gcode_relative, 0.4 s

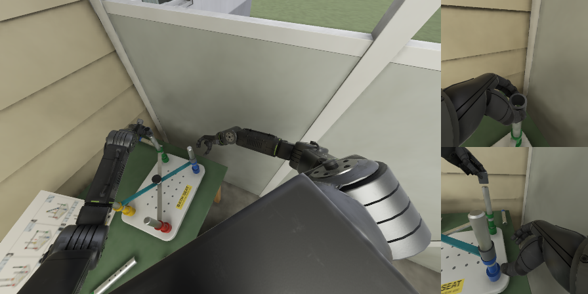R 526 -157 203, -7 61 -79, 99 12 0, 49, tips 12 9 104, 20 70 106, 5 69 105, -8 34 55, -18 33 50. L 674 42 311, 29 -57 -77, -89 -46 1, 27, tips 13 -19 104, 20 -59 105, 5 -59 105, -9 -36 47, -18 -35 43. Base. Camera 117 -36 834, 49 -28 -82, -49 -87 0

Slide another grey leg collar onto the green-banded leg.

T2 G91 G1 X0.4 Y-0.1 Z-13.4 A0.5 B-0.2 C-0.5 S12.8
